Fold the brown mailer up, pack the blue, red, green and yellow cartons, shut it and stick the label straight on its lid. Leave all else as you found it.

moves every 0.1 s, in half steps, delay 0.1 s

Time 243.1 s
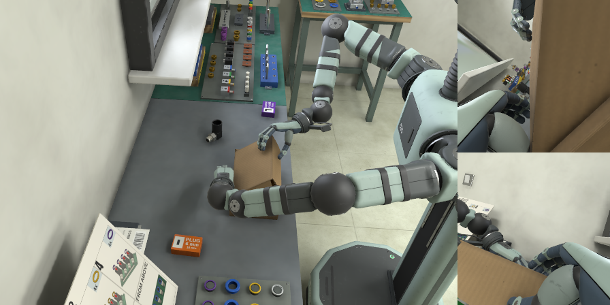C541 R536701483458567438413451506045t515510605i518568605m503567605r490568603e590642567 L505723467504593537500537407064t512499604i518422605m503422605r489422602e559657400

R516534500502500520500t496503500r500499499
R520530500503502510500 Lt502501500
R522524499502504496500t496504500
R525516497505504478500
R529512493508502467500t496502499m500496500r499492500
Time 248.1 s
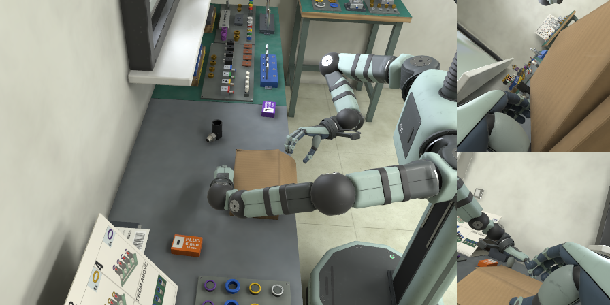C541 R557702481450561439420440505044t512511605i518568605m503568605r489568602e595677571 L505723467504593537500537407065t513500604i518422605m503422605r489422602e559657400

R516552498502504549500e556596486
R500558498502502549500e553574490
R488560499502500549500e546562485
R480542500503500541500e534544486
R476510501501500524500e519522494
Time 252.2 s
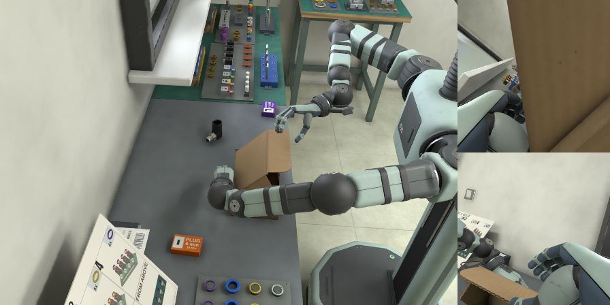C541 R547682481458567438413452507044t512511604i518568605m503568605r489568602e599650578 L505723467504593537500537407065t513500604i518422605m503422605r489422602e559657400

R477498507497502457500e497436477
R471508509498502451500e494460479
R465516510496500449500e492476481
R461520508496500449500e486488480
R469516506497500457500e482496480
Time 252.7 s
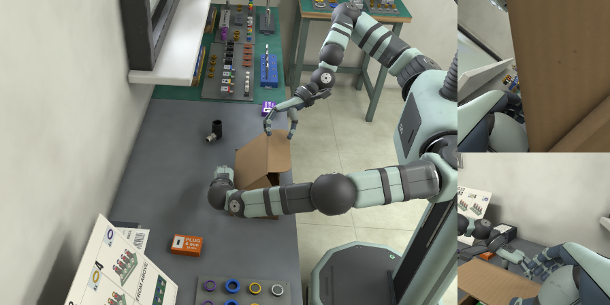C541 R539684483488576436401491509044t512511604i518568605m503568605r489568602e598634573 L505723467504593537500537407065t513500604i518422605m503422605r489422602e559657400

R486508502499500478500
hold
hold
hold
hold
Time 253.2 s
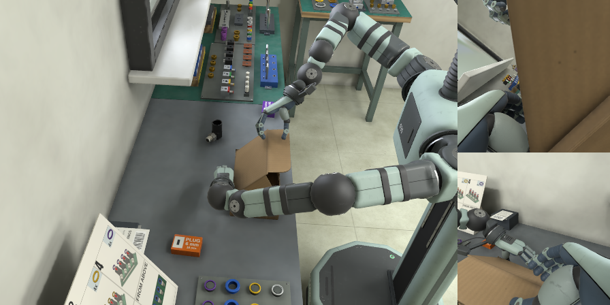C541 R537685483499576435401506509044t512511604i518568605m503568605r489568602e596634570 L505723467504593537500537407065t513500604i518422605m503422605r489422602e559657400

R502506500t500499501i500501500m500501500r500502500
R502512500t500495501i500505500m500505500r500505500
R504514500500498502500t500494500i500506500m500506500r500506500
R504514500500498504500
R508516501502500516500i500502500
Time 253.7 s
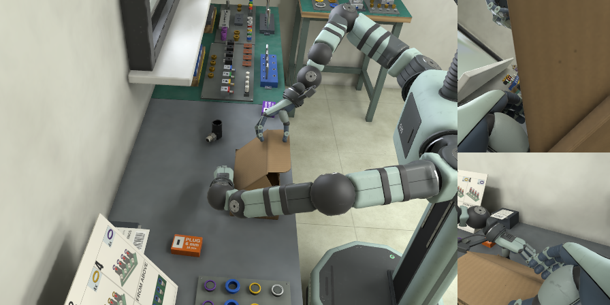C541 R537688483499576435400505508053t512507605i518572605m503572605r489573602e596635571 L505723467504593537500537407065t513500604i518422605m503422605r489422602e559657400

R510518499503500530500t500499500
R512518499503500541500
R510518499503500541500
R508520499502500536500
R504518500500502532500
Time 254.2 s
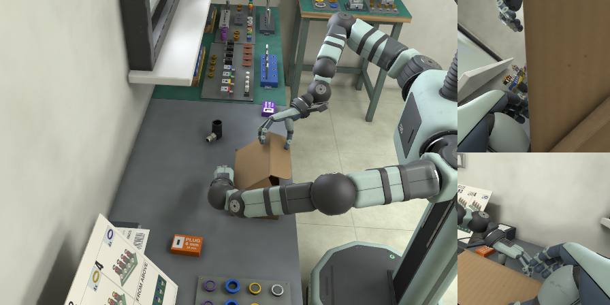C541 R538693483476574437403476508057t513504604i518574605m503574605r489574602e597643574 L505723467504593537500537407065t513500604i518422605m503422605r489422602e559657400

R502512502502502520500
Rt499502500
hold
Rt498503500
Rt498503500
R500506498500498502500
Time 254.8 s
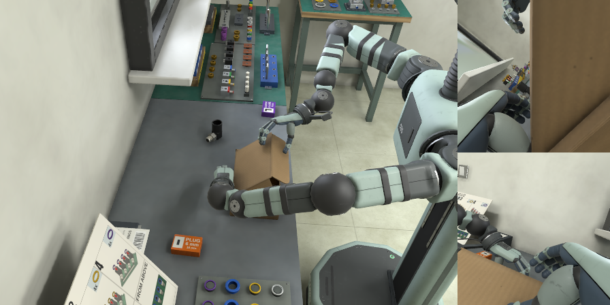C541 R538695484467572438407465508057t514504604i518574605m503574605r489574602e598651577 L505723467504593537500537407065t513500604i518422605m503422605r489422602e559657400

R498514498500498504500t497503500
R496518500499500506500t498503500
R494518501t498504501
R490516501502500504500
R488514501e494522497
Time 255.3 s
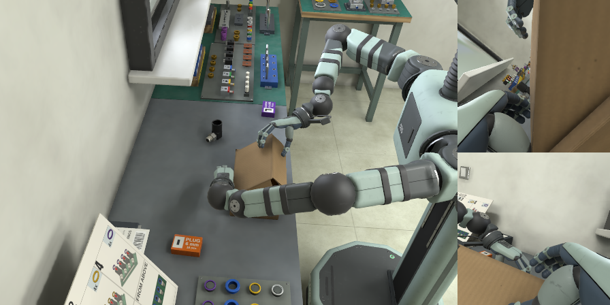C541 R537698484466570438408462508057t513504604i518574605m503574605r489574602e597655577 L505723467504593537500537407065t513500604i518422605m503422605r489422602e559657400

R488514501500500500500t498504500
R486514500498500498500
R486512498499500494500
R486510500499500492500t497505499
R490506501
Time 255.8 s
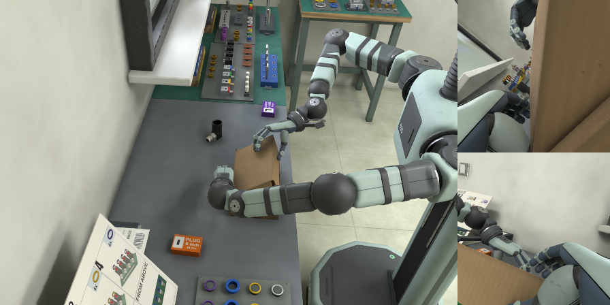C541 R534702484468571437407464507057t513503605i518574605m503574605r489574602e596658576 L505723467504593537500537407065t513500604i518422605m503422605r489422602e559657400

hold
Rt497506500
hold
R500500500
R506510499501502506500
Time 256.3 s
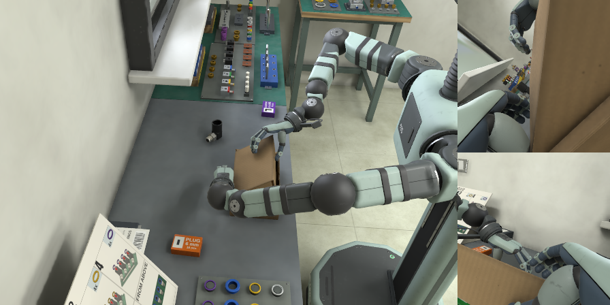C541 R533703484469572437406466507057t513504604i518574605m503574605r489574602e596657576 L505723467504593537500537407065t513500604i518422605m503422605r489422602e559657400

R514518498501502512500t498506500
R519524496500500516500
R518522498502500516500
R520522500503502510500t499504500
R522518499t499503501
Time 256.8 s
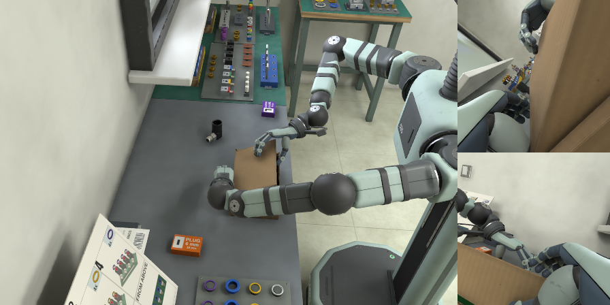C541 R536707483462569438410457507054t512507604i518574605m503574605r489575602e597665576 L505723467504593537500537407065t513500604i518422605m503422605r489422602e559657400

R525510495503502494500r500497500
R531504494508502487500t499502500r500495501
R533502492510504481500t501498500r500493501
R529508491513506475500t501496500
R523514493515506476500r500492500
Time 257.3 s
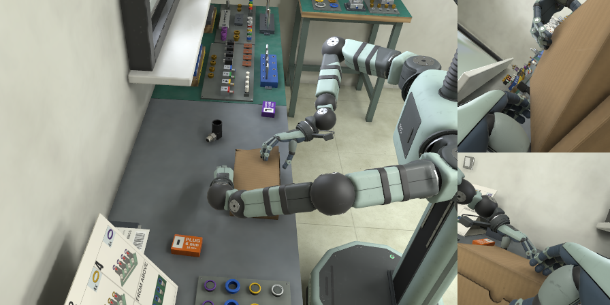C541 R542710482466574443408462507052t511509605i518574605m503574605r489578602e596663575 L505723467504593537500537407065t513500604i518422605m503422605r489422602e559657400

R519518496515506478500t501498500r500493500
R516522498512504479500r500493500
R512522499510502481500r500495500
R508516501506502487500
hold
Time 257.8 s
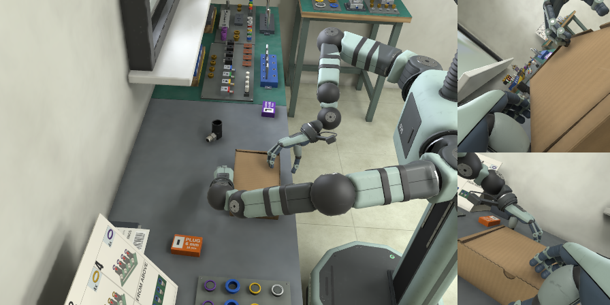C541 R547714482478586453402479508056t512505605i518574605m503574605r490573602e588652567 L505723467504593537500537407065t513500604i518422605m503422605r489422602e559657400

Rr498496500
hold
R504504500i500498500m500498500 L502494500t500498500i500502500m500502500r500502500
R500480500t500503500i500495500m500495500r498494501e500486498 L499470494t500494500i500506500m500505500r500506500
R496450504500500496500i500495500e502462496 L495442487t500491500i500509500m500509500r500509500
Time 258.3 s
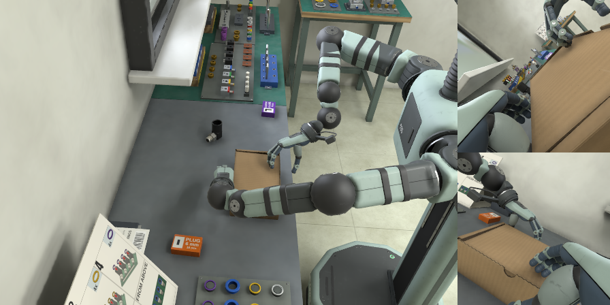C541 R547714482480587454402481508055t512505605i518573605m503573605r491573602e587651565 L505723467504593537500537407063t513499604i518423605m503423605r489422602e559657400

R490430513502502496500i500495500m500495500r500495500 L494426485t500489500i500507500m500510500
R489432529509502495500t500503500i500496500m500495500r500497500 L494426483502498500500t500495500i500505500m500505500r500505500
R484454565521506488500t500503500 L486432478504490502500t500496500i500504500m500504500r500505500
R482480601532510482500t500503500 L479444475504478504500t500497500m500501500
R483492617539512478500t500504500e530466520 L471464471507464507500t501485498i500508499m500505499e519480456
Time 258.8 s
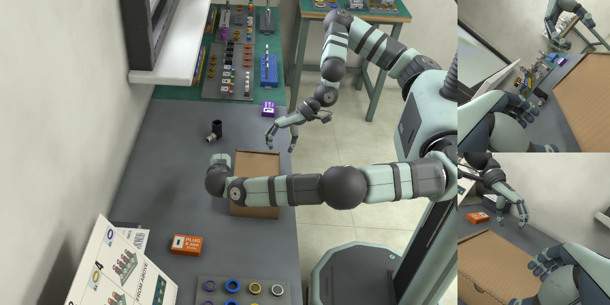C541 R543700492485592464401487509044t513510605i518566605m503566605r490566602e591637566 L501705462501592538505538408044t513489604i518433605m503433605r489432602e561647395

R482494619539512476500t500506499i500496499m500498499e524476515 L467482468511454511500t500499500i500501500m500501500e520490448
R483494617539512476500t500500499i500499500m500500499e517478508 L463492468511450511500e521498454
R483494609537510480500t500501500m500501500e512472497 L463494468511450511500
R490496569524506487500t500499500e507478495 L463496470511450511500
R497498526i500501500 L463496470511450511500
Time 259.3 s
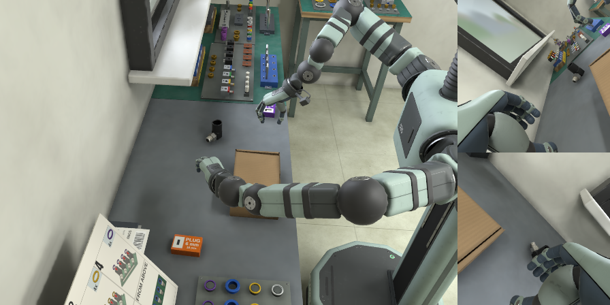C541 R539699523502600497402503518040t512513604i518565605m503566605r489566602e598629570 L491701453475588541538548421040t513487604i518434605m503434605r489434602e567643383

L463494470511450511500
L463494470511450513500
L463496470511448513500
L463496472511448511500
L461494471511450511500
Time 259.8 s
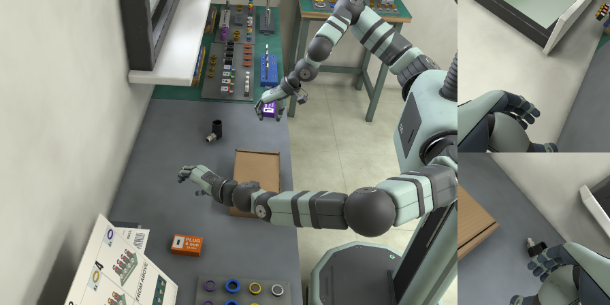C541 R539699524504600499402504518040t513513604i518565605m503566605r489566602e598627569 L480700445449580532563560450040t513487604i518434605m503434605r489434602e570645378

L463496472511450511500
L461496471513448512500
L465496474511452511500e483526524
L480496486505470509500
L495498493
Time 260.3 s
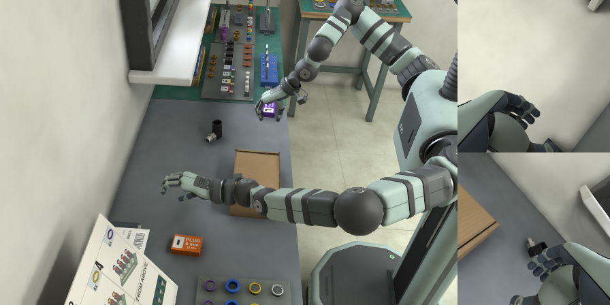C541 R539700524504600499402504518040t513513604i518565605m503566605r489566602e598628569 L469699437431571513570570487040t513487604i518434605m503434605r489434602e567650382

hold
L502498500500500500500
L502498500
B500501501
B502505511
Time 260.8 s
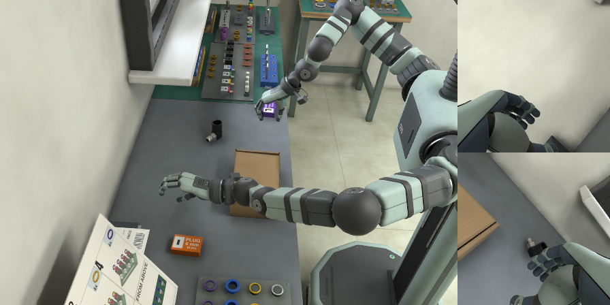C541 R539699524504600499402504518040t513513604i518565605m503566605r489566602e598628569 L468699436430571511570570488040t513487604i518434605m503434605r489434602e566651383

B505513526
B507519538
B507520537
B504513523
hold
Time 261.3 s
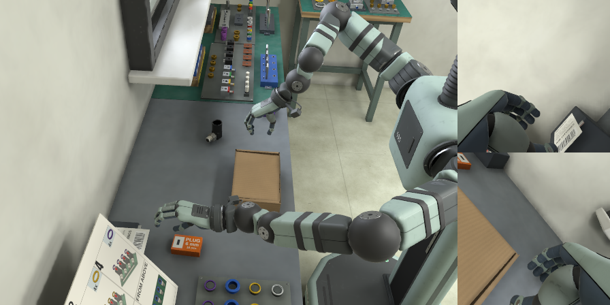C541 R529700504504600500400504508040t513513604i518566605m503566605r489566602e585628557 L468700409430571504571570496040t513487604i518434605m503434605r489434602e571651368

hold
hold
hold
hold
hold
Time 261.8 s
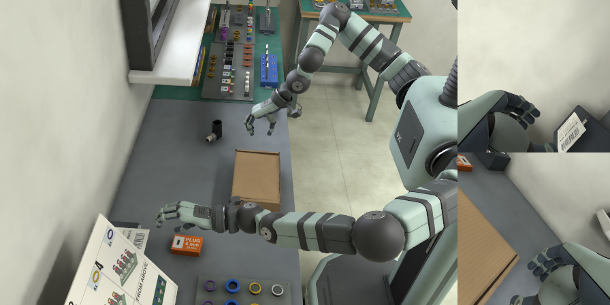C541 R530699505504600499400504508040t513513604i518566605m503566605r489566602e584628555 L469699410430571504571570495040t513487604i518434605m503434605r489434602e572651367

hold
hold
hold
hold
Lt500501500i500498500m500501500
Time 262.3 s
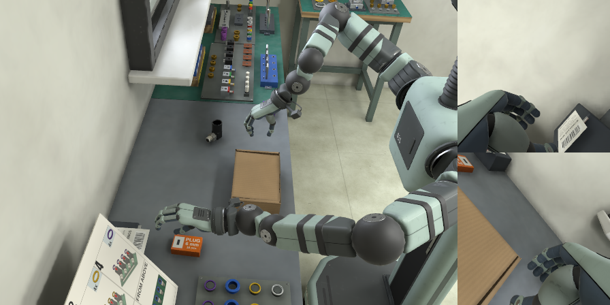C541 R530699504504600499400504508040t513513604i518566605m503566605r489566602e584628555 L469699409430571504571570496040t513487604i518434605m503434605r489434602e572651366

Lt500506501i499492501m500511494r500506498
Lt500515501i497484501m501524480r501522488
Lt500520499i496480499m501527465r502530471
Lt500518498i496485497m501518467r502525460
Li498492498m501507476r502513468
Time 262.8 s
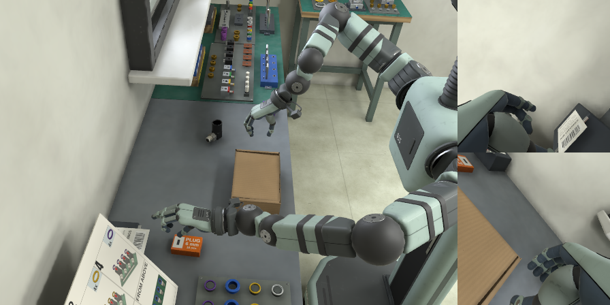C541 R530699504504600499400504508040t513513604i518566605m503566605r489566602e584628555 L469699409430571504571570496052t513503605i515416606m504460580r490460583e572651366

Li498497499m501502492r501503483
Lm500500495r500501494
Li499502501r500499496
R502498500t500504500i500496500m500496500r500496500 L496514502t500497501i500509501
Rt500505500i500495500m500495500r500495500 L484538500t500493501i500511501
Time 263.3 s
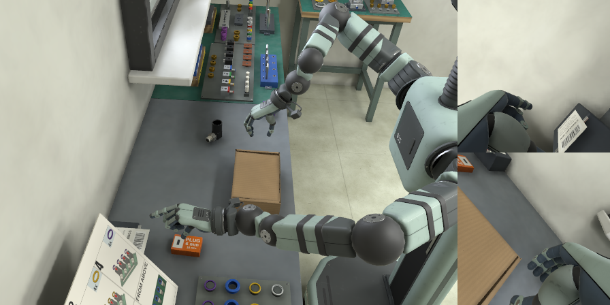C541 R530699504504600499400504508040t513513604i518565605m503566605r489566602e584628555 L469699409430571504571571496060t513510603i513412604m505463563r492467557e572651366

Rm500495500r500495500 L478554499t500490501i500510500
R500498500t500504500i500498500m500499500r500497500 L478558501t500489500i500509500
Rt501516497i500492499m500496499r500498500 L486540502t500489500i500509500
Rt500501500i500499500m500498500 L496516502t500489500i500511500
Rt501508498i500495499m500496499 L502500500t500489500i500511500
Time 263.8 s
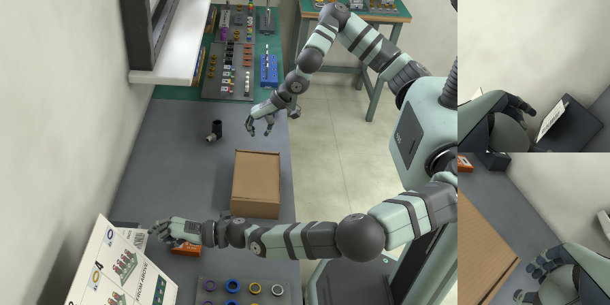C541 R529699504504600499400504508022t513524604i518558605m503560605r490560602e584627555 L464711410430571504571570495038t513496604i513429605m505463562r492466556e567658373

Rt499493501i500503500m500500501 Lt500488500i500507500
Lt500490500i500505500
Ri500503501 Lt500499500i500501500
Rt500497501 Lt501492499i501513498m500500499r500500499
Lt500501500i500501500m501500500
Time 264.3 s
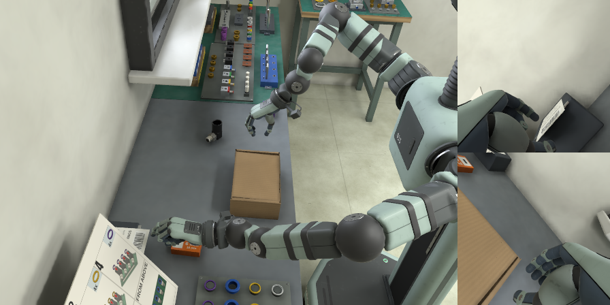C541 R530699504504600499400504508027t512520604i518560605m503559606r490560602e584627555 L464711410430571504571570496021t513484605i513438605m505463562r492466556e567659373

R504498500 Lt500497500i500501500
L498498500t501487498i501510498m500500499r500500499
L482506500502498500500t500499500i500499500m499500500r500500501
L465512504t500494499i500505499r500500501
L461512506t499506501i499493501m500500501
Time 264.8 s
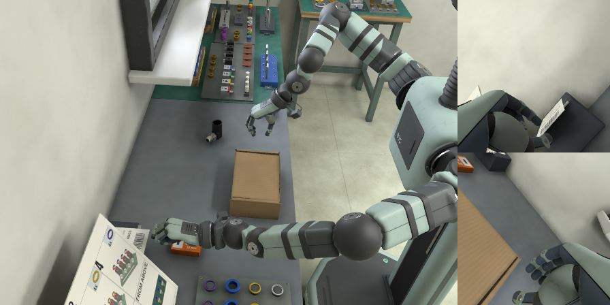C541 R530699504504600499400504508028t512519605i518560605m503559606r490560602e584627555 L461712410430571504571570497009t513476604i514446604m505463562r492466555e567660375

L463504504
L470500503
L476498501
L486498500
hold
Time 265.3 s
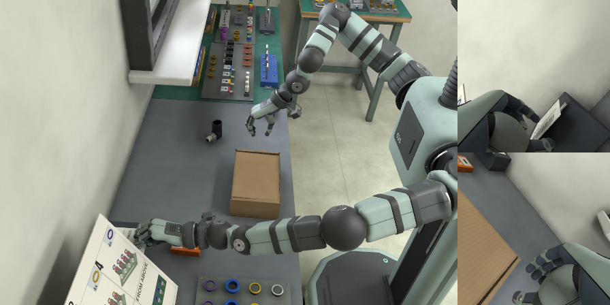C541 R530699504504600499400504508028t512519605i518560605m503559606r490560602e584627555 L452714410430571504571570497016t512481605i513441605m505463562r492466556e563665384

hold
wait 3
Lt500496500i500502500
Lt500494500i500503500
Li500503500
Lt500495500i500503500
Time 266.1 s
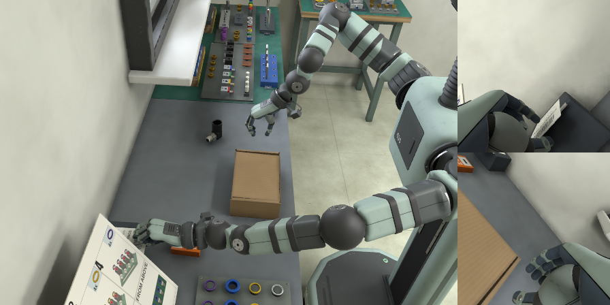C541 R530699504504600499400504508028t512519605i518560605m503559606r490560602e584627555 L451714410430571504571571497012t513477605i513443605m505463562r492466556e563666385

Lt500495500i500503500
Li500504500
Lt500495500
Lt500495500i500504500
Lt500495500i500504500
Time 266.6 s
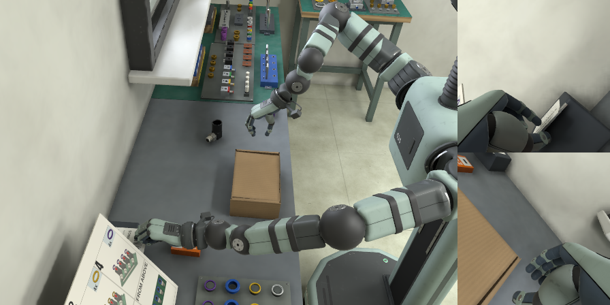C541 R530699504504600499400504508028t512519605i518560605m503559606r490560602e584627555 L451714410430571504571571497003t513471605i513447605m505463562r492466556e563666385

Lt500495500
Lt500495500i500504500
Li501504501
Lt500497498i500502499
Lt501493497i501506497m500500498r500500498
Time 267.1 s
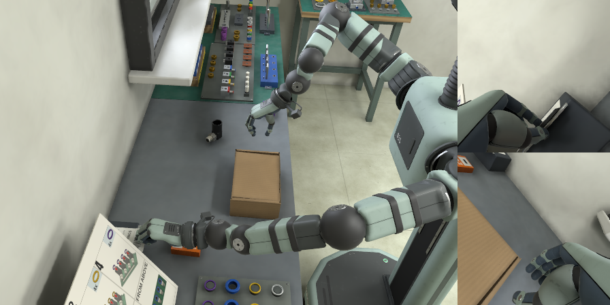C541 R530699504504600499400504508028t512519605i518560605m503559606r490560602e584627555 L452713410429571504571571497000t513465605i513450606m505463562r492466556e563666385

Lt501490495i502510495m500500497
Li502510496r500500497
Lt501493497m500500497
Lt500494498m500500497r500500498
Li501510496r500500498
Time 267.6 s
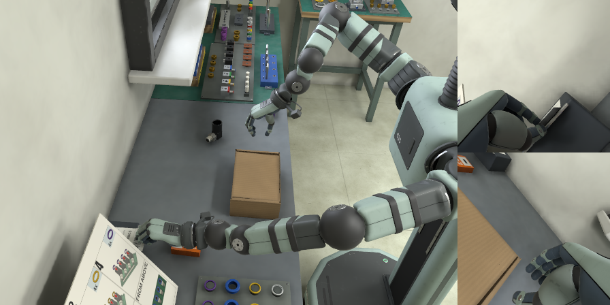C541 R530699504504600499400504508028t512519605i518560605m503559606r490560602e584627555 L451713410429571504571571497000t513462603i514451605m505463559r492466553e563666385

Lm500500497r500500498
Lr500500498
L504492500t501495498i502509497m500500498r500500498
L504478500i501508497m500500498r500500498
L506462501t500496498m500500498r500499498
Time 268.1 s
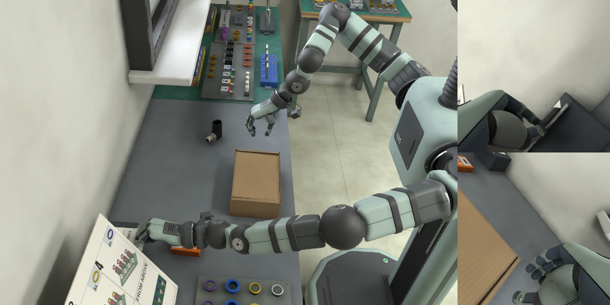C541 R530699504504600499400504508028t512519605i518560605m503559606r490560602e584627555 L451713410430571504571570497000t513462603i514451605m505463555r492466550e563666385

L508446501i501507498m500500498r500499498
L512442499t500496499m500499498e507472477
L514440500r500499499e509466475
L521438496e511458473
L529434497e518456466
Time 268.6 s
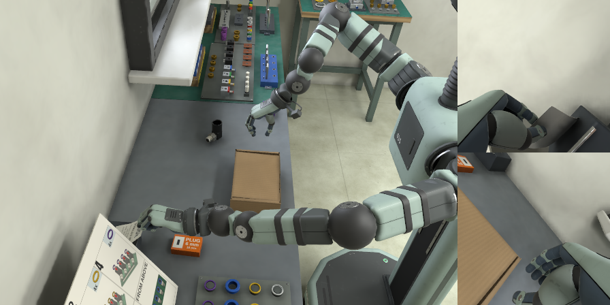C541 R530699504504600499400504508028t512519605i518560605m503559606r490560602e584628555 L453701410430571504571571497000t513462603i514453604m505462553r492465548e564657379

L534432500498502500500t501495498
L540434505498506500500
L549442516500516502500
L563464533500530500500
L571482546500542500500
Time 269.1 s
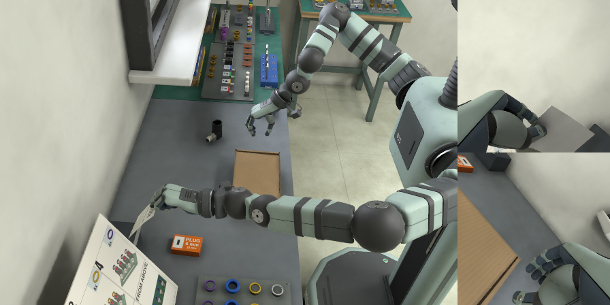C541 R530699504504600499400504508028t512519605i518560605m503559606r490560602e584627555 L464684413430571509570571490000t513462603i514453604m505462553r492464547e571645369

L572492553500548500500
L572498555500552500500
L572500557502552500500
L572502557502552500500e512510483
L570500556500552500500e507510489
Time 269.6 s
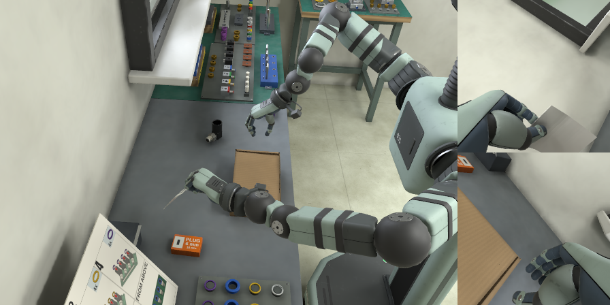C541 R530699504504600499400504508028t512519605i518560605m503559606r490560602e584627555 L483683428441571539559571461000t513462603i514453604m505462553r492464547e578642360

L570500554500550500500
L570498556500550500500
L570500558500550500500
L570500558500552500500
L570500558500552500500
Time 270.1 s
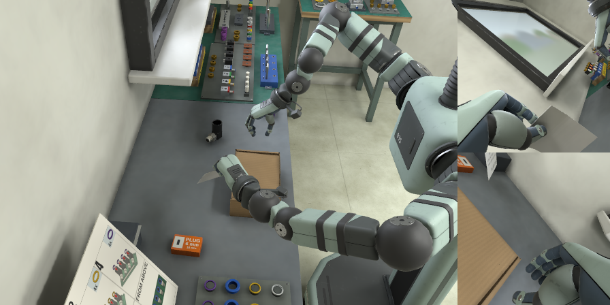C541 R530699504504600499400504508028t512519605i518560605m503559606r490560602e584627555 L502683444464571561535571439000t513462603i514453604m505462553r492464547e579643359

L568500558500550500500
L568500560500550500500
L569500562500550500500
L561504563500544500500
L549508562500534500500
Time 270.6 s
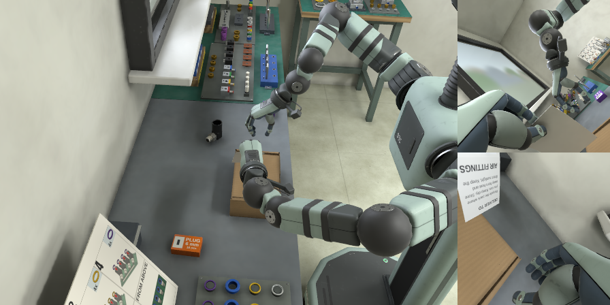C541 R530699504504600499400504508028t512519605i518560605m503559606r490560602e584627555 L521683461496571570504571429000t513462603i514453604m505462553r492464547e573644366

L533512560500522500500
L517516558
L509514545
L504506521
L504500502500500500500
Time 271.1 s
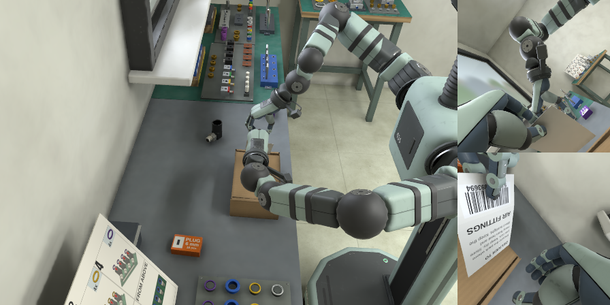C541 R530699504504600499400504508028t512519605i518560605m503559606r490560602e584627555 L527687475505571570494570429000t513462603i514453604m505462553r492464547e566646377

hold
hold
hold
L500512498500498496500
L502524496499494494500
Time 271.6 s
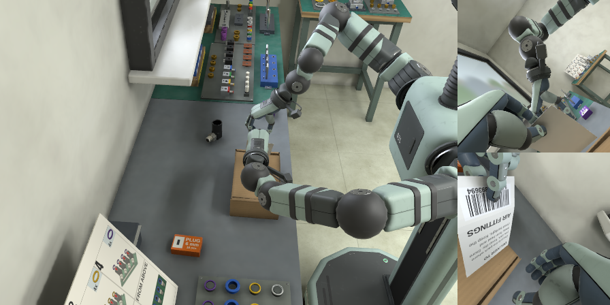C541 R530699504504600499400504508028t512519605i518560605m503559606r490560602e584627555 L527687475505571570495571429000t513462603i514453604m505462553r492464547e566646377

L502530496499494494500
L502526496501496494500e500524498
L502522498500498496500e498524500
L502516498
L503514492502500500500
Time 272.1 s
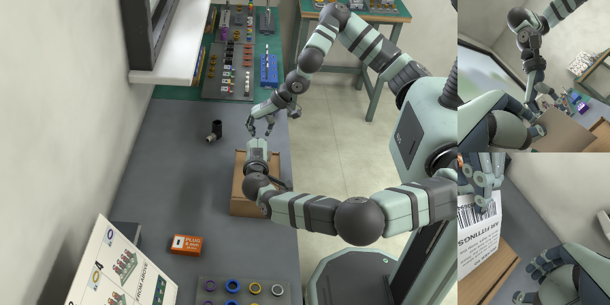C541 R530699504504600499400504508028t512519605i518560605m503559606r490560602e584628555 L527694474506571570501570429000t513462603i514453604m505462553r492464547e566651377

R502500496 L502514486506500501500
R500506480 L500516480508500499500
R500510462 L499518476510500499500
R499514454 L499522474510500499500
R500514452 L501526476510500499500
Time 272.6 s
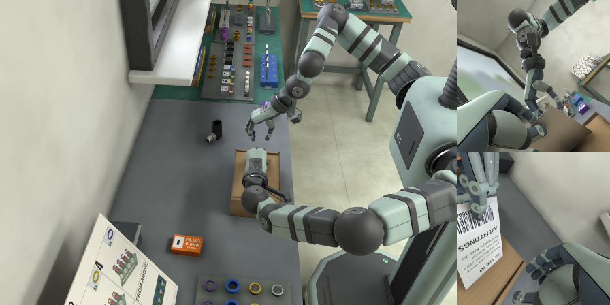C541 R530701499504600499400504508028t512519605i518560605m503559606r490560602e582627551 L526699469507566575501575434000t513462603i514453604m505462553r492464547e566656375

R500514452 L502528480512500499500
R499514454e480490449 L500530482512500499500
R499516460e483490452 L500528484510500499500
R500520464e482504460 L502528486510500499500
R501524476 L501524492508500499500
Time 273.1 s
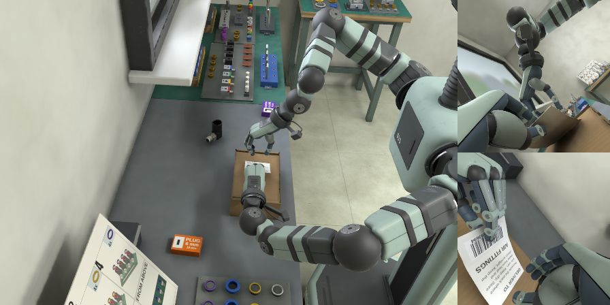C541 R529705487504600500400504508028t512519605i518560605m503559606r490560602e576625539 L526707464507558581502581441000t513462603i514453604m505462553r492464547e568667374

R501524488 L500520496506500499500
R502526498 L502510498504500500500
R502524500
R502514500
Lt502496499
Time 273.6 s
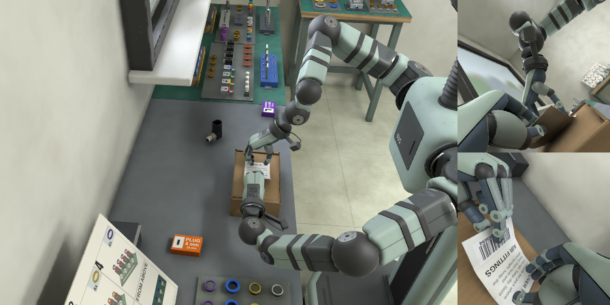C541 R528712484504600500400504508028t512519605i518560605m503559606r490560602e573629534 L526710463508555583502583445000t513462603i514453604m505462553r492464547e569674374

hold
hold
R502500502
R502504502
R502508500
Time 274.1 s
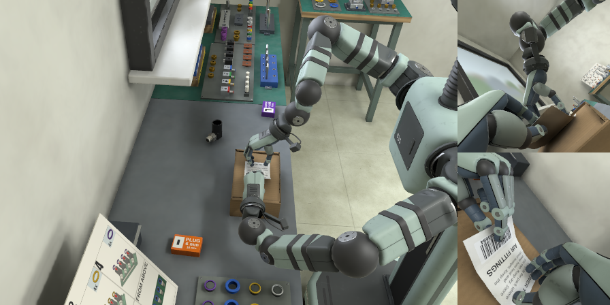C541 R528712484504600500400504508028t512519605i518560605m503559606r490560602e573629534 L526710463508555583502583445000t514462604i514453604m505462553r492464547e569674374

R504510500
R504508500
R504510500m500501500
hold
hold
